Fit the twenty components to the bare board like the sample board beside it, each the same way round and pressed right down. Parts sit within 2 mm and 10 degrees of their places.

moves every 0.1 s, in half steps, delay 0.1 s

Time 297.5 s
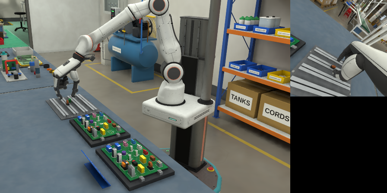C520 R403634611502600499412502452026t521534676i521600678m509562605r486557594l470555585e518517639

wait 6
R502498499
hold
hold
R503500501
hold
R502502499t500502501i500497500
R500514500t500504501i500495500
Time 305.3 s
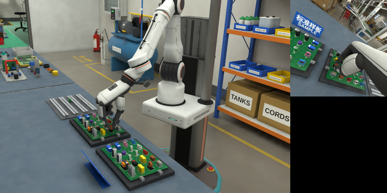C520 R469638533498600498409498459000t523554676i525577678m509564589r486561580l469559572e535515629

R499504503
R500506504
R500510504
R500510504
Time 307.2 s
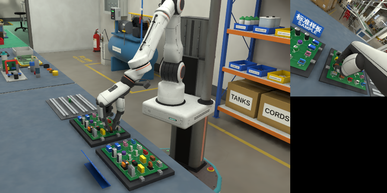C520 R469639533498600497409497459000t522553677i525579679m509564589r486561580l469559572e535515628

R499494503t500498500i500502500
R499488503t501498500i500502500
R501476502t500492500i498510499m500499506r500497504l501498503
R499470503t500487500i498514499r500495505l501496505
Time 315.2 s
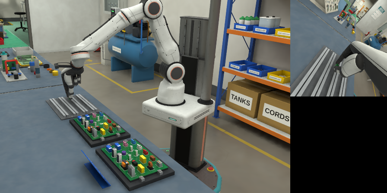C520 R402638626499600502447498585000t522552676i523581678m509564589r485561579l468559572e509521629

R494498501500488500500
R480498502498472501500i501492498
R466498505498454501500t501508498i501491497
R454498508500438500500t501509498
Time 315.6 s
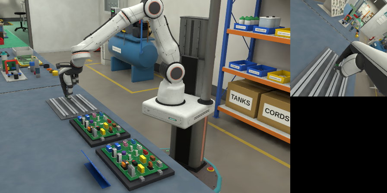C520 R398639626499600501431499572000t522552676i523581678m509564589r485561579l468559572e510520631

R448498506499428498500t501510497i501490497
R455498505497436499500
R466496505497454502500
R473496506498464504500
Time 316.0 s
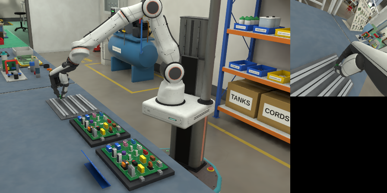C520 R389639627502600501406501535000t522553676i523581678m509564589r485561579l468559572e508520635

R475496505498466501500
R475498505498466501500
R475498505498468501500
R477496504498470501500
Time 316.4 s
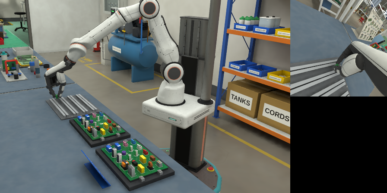C520 R383639627502600500401502510000t522553676i523581678m509564589r485561579l468559572e505522637

R479498503498470501500
R479498503498472501500
R483498503498478501500
R491496500497486502500
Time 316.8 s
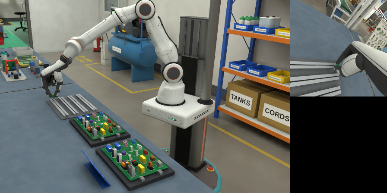C520 R379639628502600501401502490000t522553676i523581678m509564589r485561579l468559572e501524639

R497496499496492500500
R500500500
R502500503490496499500
R503500505483494498500
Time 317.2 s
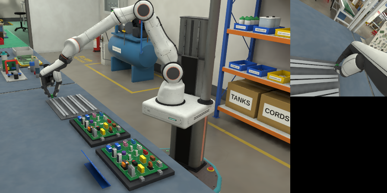C520 R378639628503600497401502485000t522553676i523581678m509564589r485561579l468559572e500524640

R501498506475490496500
R499498507469486494500
R498498508467486494500
R497500506464486493500
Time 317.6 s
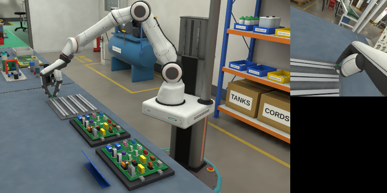C520 R378639628508597477403503476000t522553676i523581678m509564589r485561579l468559572e495527646

R497502506463484491500
R498502508464484489500
R498502508465486488500
R499502507465486488500
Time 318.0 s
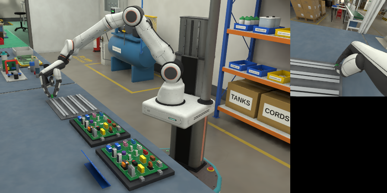C520 R378639628519587455407502464000t522553676i523581678m509564589r485561579l468559572e484536653

R498504505467484487500
R498506505466484485500
R498506504468484484500
R499506503470486483500
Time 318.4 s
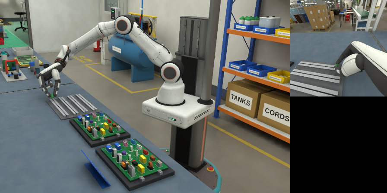C520 R378639629534572439412502453000t522553676i523581678m509564589r485561579l468559572e473549661

R501504502473488485500
R501504502480490489500
R501502502488494491500
R500500500493498495500
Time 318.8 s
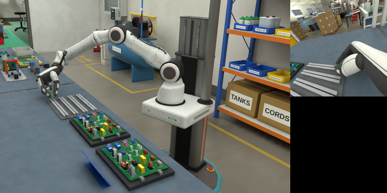C520 R378639629544559432416502446000t522553676i523581678m509564589r485561579l468559572e466562664

hold
R503500501
hold
hold
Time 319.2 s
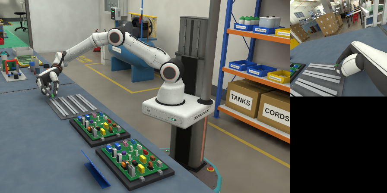C520 R378639629545557431416501446000t522553676i523581678m509564589r485561579l468559572e465563665

hold
R502504499
R502510499
R502512499
R502510499
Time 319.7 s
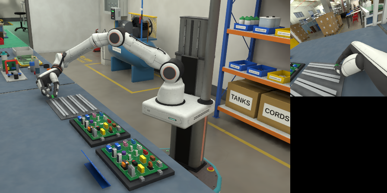C520 R378641629545557431416502446000t522553676i523581678m509564589r485561579l468559572e465564665

R501506502
R499504503
R499504503
R501504502
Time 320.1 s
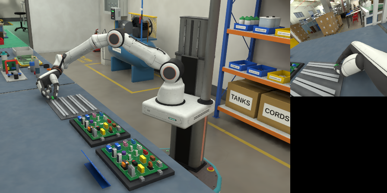C520 R377643629545557431416501446000t522553676i523581678m509564589r485561579l468559572e464565665

R502504503
hold
Rt501508497i502489496
hold
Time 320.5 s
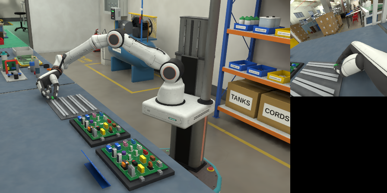C520 R377643629545557431416501446000t523552676i523581678m509564589r485561579l468559572e464565665

hold
hold
Rt500507499i501493498
Rt500502499i500498499
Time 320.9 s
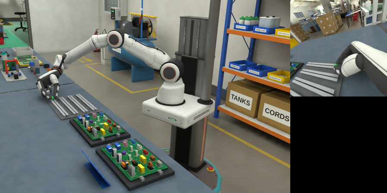C520 R377643629545557431416501446000t523552676i523580678m509564589r485561579l468559572e464565665

Rt500499500i500501500
Ri500501500
R502500499t500498500i500502500
Rt500498500i499502500
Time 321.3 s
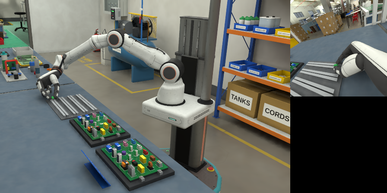C520 R377644630545557431416501446002t523550676i523582678m509564589r485561579l468559572e464565665

Rt500497500i499504500
hold
Ri499504500
Ri500501500
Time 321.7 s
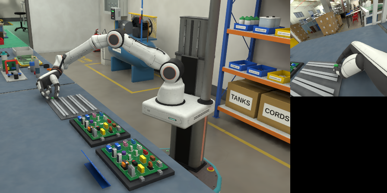C520 R377644629545557431416501446007t523547676i522586678m509564589r485561579l468559572e464565665

Rt500499500i500501500m500501505r501497504l500499502
Rt499498500i500501500m500500507r501497509l501497508
Rm500498511r501498506l501498506
Rm500499507r500499504l502497505
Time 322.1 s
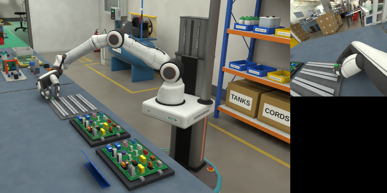C520 R377644629545557431416501446009t522546676i522588678m509563596r486558587l469556578e464565665

Rm499501505r500500503l502498504
Rm499500503
R502494499m500500503r500500503
R502490499m500500503r499500503l500500502
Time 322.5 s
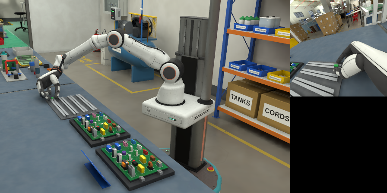C520 R377643629545557431416501446009t522545676i522588678m509562602r486557590l470554582e464565665

R502484499m500500503l500501502
R503478501r500500503
R503468501m500499502r500500502l500501501
R503462501504502502500
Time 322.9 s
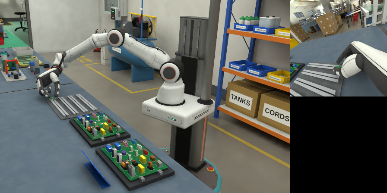C520 R377639629545557431416501446008t522545676i522588678m509562605r486557593l470555584e465563665

R503462498510506506500
R505466497517508509500
R505478497520510511500
R505488497526514513500
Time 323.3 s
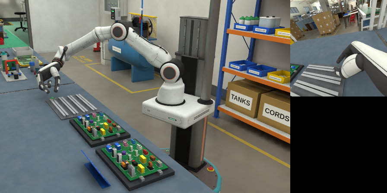C520 R377633629537567435412502452008t522545676i522588678m509562606r486557594l470555584e472551662

R507494496531516514500
R506492494531516514500
R506494494526514513500
R505494497521510509500
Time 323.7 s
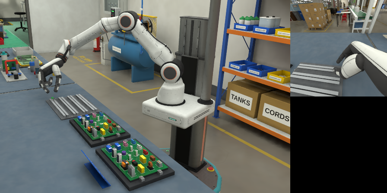C520 R378633629523582448407502462008t522545676i522588678m509562606r486557594l470555584e483538656

R503496498514506504500
R502498499506502503500
R502498499
hold
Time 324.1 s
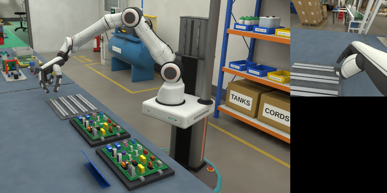C520 R377633629519586452406502465008t522545676i522588678m509562606r486557594l470555584e486535654

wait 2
Rt499498501i499503501
Rt499485504i498518504
Rt499464504i498539503
Rt501454500i499547499
Rt501455495i501542494
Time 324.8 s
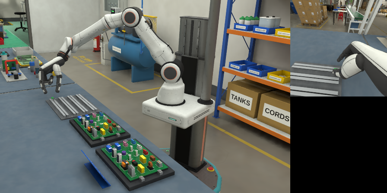C520 R378633629519586452406502465047t521521681i520616682m509562606r486557594l470555584e486535654

Ri501524495
hold
hold
hold
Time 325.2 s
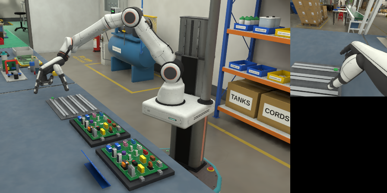C520 R378633629519586452406502465099t522485675i521649676m509562606r486557594l470555584e486535654

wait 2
R502498499503500501500t499504501i500499500
R502498499505500502500t499513502i500494502
R503496498509498504500t500517502i500489502
R502496496515498505500t500514501i500484502
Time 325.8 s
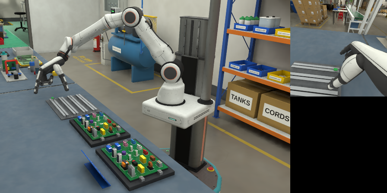C520 R377633629519587455406502465089t521493677i521645677m509562606r486557594l470555584e486534653

R503494494523496508500t500510500i500487500
R505496493529496511500t500510499i500491499
R503496494530496513500t500511499i500490499
R503494494530494513500t500512500i500488500
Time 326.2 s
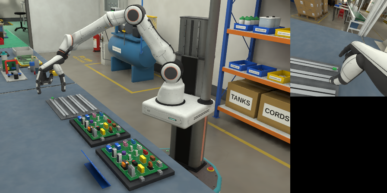C520 R378633629514595471407502463065t521508677i521628678m509562606r486557594l470555584e492529648

R503494494533494513500t500510499i500487500
R506496494534494515500t500510493i500487493
R505498493531494514500t500510487i500488486
R505498493531494514500t500507487i502488480
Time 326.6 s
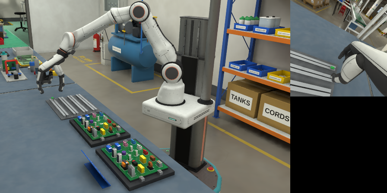C520 R378633629504600494409502459042t521523673i521610674m509562606r486557594l470555584e498525643

R506498494531496514500t500502495i502490486
R508498493532496516500t501504491i502490493
R506500494531494514500t502510491i501490498
R506500494531494514500t503513492i501494500
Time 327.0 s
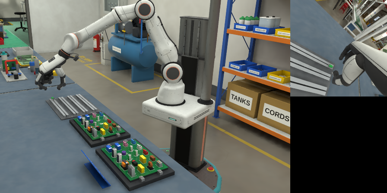C520 R378633629493598517410501456028t522530660i524596657m509562606r486557594l470555584e503522639

R504500495528496512500t502510497i501495500
R504500495522496510500i500496500
R503500498519496510500t500503500
R505500497518498511500i500498500
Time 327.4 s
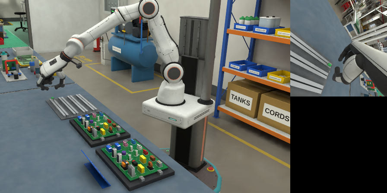C520 R378633629483592535412502453013t525541655i525590657m509562606r486557594l470555584e506521636

R503500498518498511500t500502500
R503500498517496509500t500499499i500498499
R503500498517496509500t500505498i501493497m500500497r500500498l501500498
R503500498517498509500t500501500i500499500m500501500r500500501l501500500
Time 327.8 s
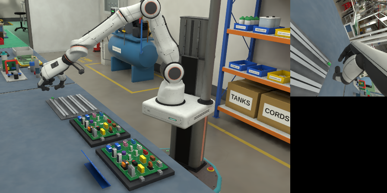C520 R378633630476586545413501451011t524543654i525588656m509562606r486557594l470555584e508521635

R503500498517498509500t500502501i500502501m500500501r500500501
R502500499518498511500l500500501
R503504498520496511500
R503506498524496514500
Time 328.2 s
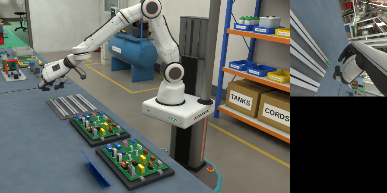C520 R378633630469577555414501449009t524545655i525589657m509562606r486557594l470555584e508521633

R503510498528496516500
R503516498528496516500
R503524498525494516500
R503526498519496512500
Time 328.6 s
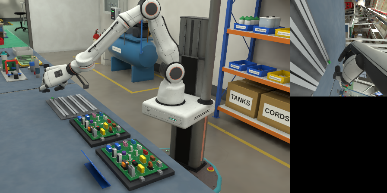C520 R378635630459562567415501447009t524545655i525589657m509562606r486557594l470555585e504523629

R502524499514498508500
R502520499
R503514501
R501504502
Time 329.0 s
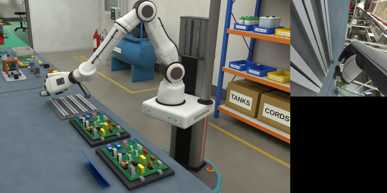C520 R378640629455554571416501446009t524545655i525589657m509562606r486557594l470555585e500525627

R501502502
hold
hold
hold
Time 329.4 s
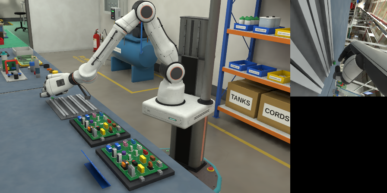C520 R378641630455554571416501446009t524545655i525589657m509562606r486557594l470555585e500525627

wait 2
R502504499
R502508499
R502510499
R502510499
R502510499
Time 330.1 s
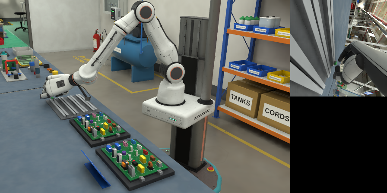C520 R378643629455554571416501446009t524545655i525589657m509562606r486557594l470555585e499526626

R500510500
R501508502500498500500
R503504501
R503500501
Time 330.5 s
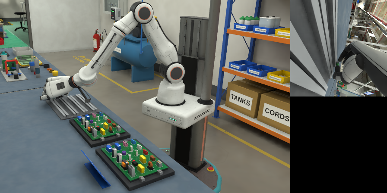C520 R378645629454554571416502445009t524545655i525589657m509562606r486557594l470555585e497527626

hold
hold
Rt500506500i500495500
hold
Ri500495500
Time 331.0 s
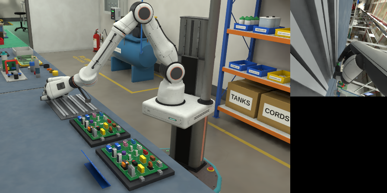C520 R378645629454554571417501445003t524549655i525585657m509561606r486557594l470555585e497527626

Rt500503500i501495500
Rt500497500i501495500
Ri501494500
Rt500500499i500499499
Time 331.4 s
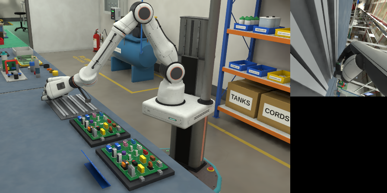C520 R378645629454554571417501445001t524549655i526580657m509561606r486557594l470555585e497527626

Rt500505498i500497498m500500497r500500498l501500498
Rm500499495r500500496l501500496
Rr500500496
Rm500500495r500500496l501501496
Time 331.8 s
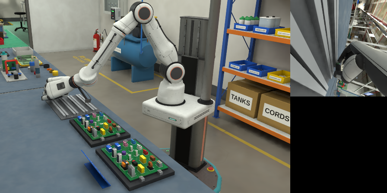C520 R378645629454554571417501445000t524551654i526579656m509561601r486557590l470555581e497527626

Rm500500495r500500496l501501496
Rr500500496
Ri501497499m500500496r500501496l500501497
Rt501503499m500501497
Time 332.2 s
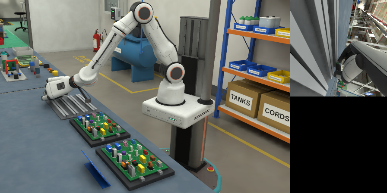C520 R378645629454554571417501445000t524551654i526579656m509561596r486557586l470557577e497527626

Rm500501497r500501497l500501498
R500496500i500496498m500501497r499501497l500501498
R502490499t500504499m500501497l500501498
R503486501r499502498
